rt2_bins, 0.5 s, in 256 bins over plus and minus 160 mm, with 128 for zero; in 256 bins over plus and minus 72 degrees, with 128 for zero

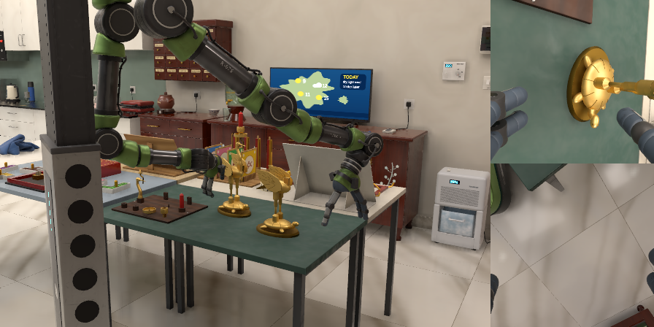R 629 -259 904, 0 0 -100, 100 0 0, 126, tips 0 -75 146, 12 74 147, -12 74 147. L 484 363 879, 34 49 -80, 76 37 54, 78, tips 0 48 145, 12 -47 147, -12 -47 147. Base. Camera -312 -1371 1377, 46 86 -21, 88 -47 1

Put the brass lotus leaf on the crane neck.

0 128 128 128 128 128 128 0 128 128 128 128 128 128 128 128 128 89 182 108 121 125 122 97 128 128 128 128 128 128 128 128 128 128 128 128
